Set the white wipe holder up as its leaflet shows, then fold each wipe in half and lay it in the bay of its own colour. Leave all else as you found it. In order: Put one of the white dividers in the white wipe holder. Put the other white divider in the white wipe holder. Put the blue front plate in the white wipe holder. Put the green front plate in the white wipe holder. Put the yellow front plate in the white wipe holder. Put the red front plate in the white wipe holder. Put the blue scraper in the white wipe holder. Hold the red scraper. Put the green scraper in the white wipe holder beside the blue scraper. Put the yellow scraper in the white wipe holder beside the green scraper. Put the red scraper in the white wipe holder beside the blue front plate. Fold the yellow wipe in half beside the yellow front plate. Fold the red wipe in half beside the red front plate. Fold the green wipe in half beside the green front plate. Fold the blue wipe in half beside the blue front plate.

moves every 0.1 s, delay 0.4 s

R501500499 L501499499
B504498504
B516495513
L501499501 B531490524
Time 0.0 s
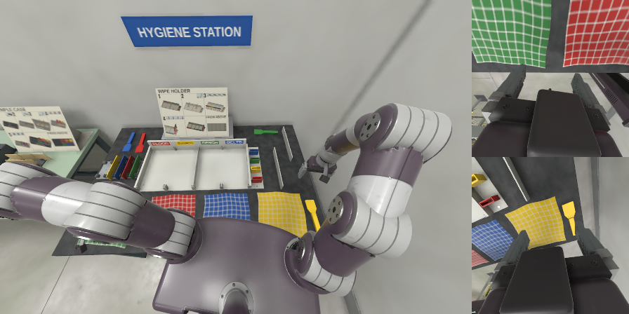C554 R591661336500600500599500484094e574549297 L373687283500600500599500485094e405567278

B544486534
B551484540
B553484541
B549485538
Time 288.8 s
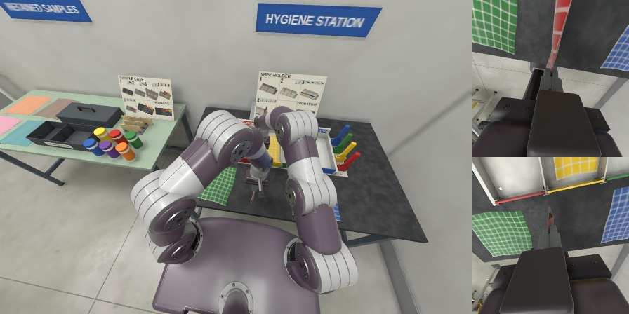C554 R533673376500600500599500485003e541572323 L525673328500600500599500485003e498557301

hold
hold
hold
B503500500
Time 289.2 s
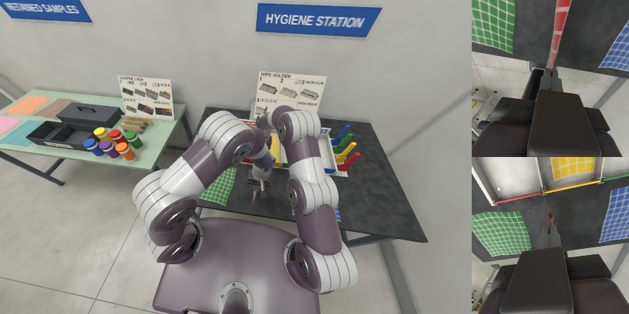C554 R534672376500600500599500485003e543572322 L527673327500600500599500485003e499558300

B511501500
L500500500 B522502500
B532503500
L500501504500500500500 B541503500
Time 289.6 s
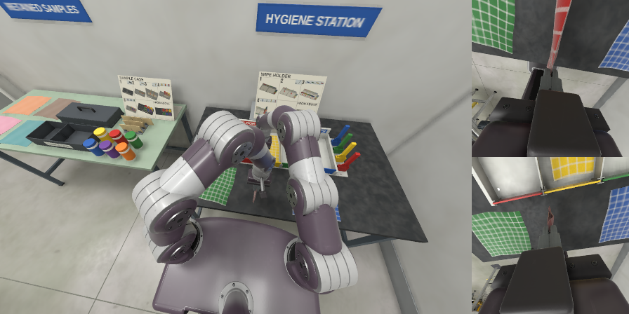C554 R534672376500600500599500485003e543572322 L527673327500600500599500485003e499558300

B549504500
B555505501
B559505501
B561505500
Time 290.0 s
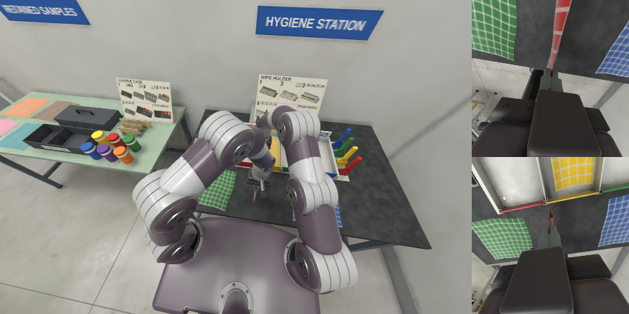C554 R534672377500600500599500485003e543572322 L527673328500600500599500485003e499558300

B563506500
B562506500
B559505500
B553504500
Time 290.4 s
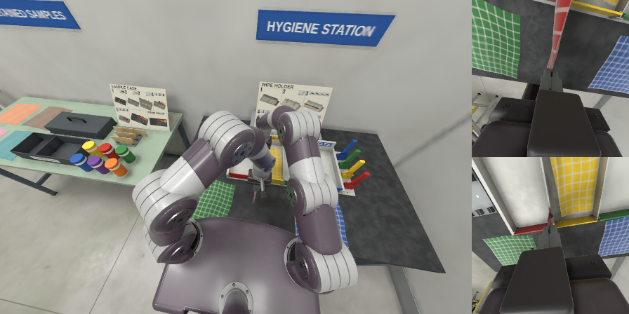C554 R534672376500600500599500485003e543572323 L527673328500600500599500485003e499558301

B547504501
B539503501
B530503500
B520502500
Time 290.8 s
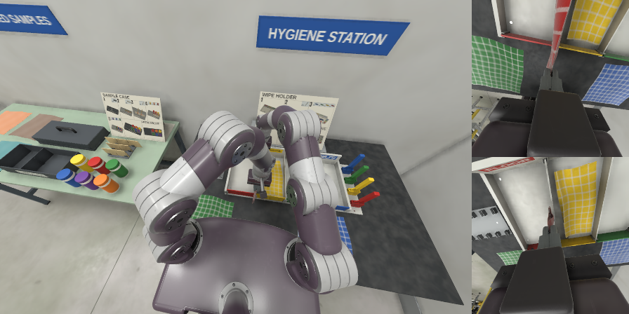C555 R534673376500600500599500485003e543572318 L527673327500600500599500485003e499558296

B510501500
hold
hold
hold
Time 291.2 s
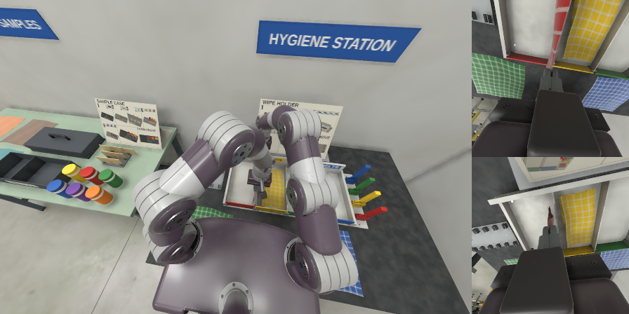C555 R534672375500600500599500485003e542571320 L527673326500600500599500485003e498557298

hold
hold
hold
hold
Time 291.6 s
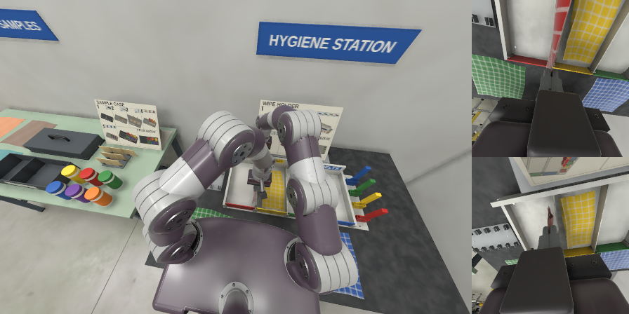C554 R534672376500600500599500485003e543571322 L527673327500600500599500485003e499557300

hold
hold
hold
hold
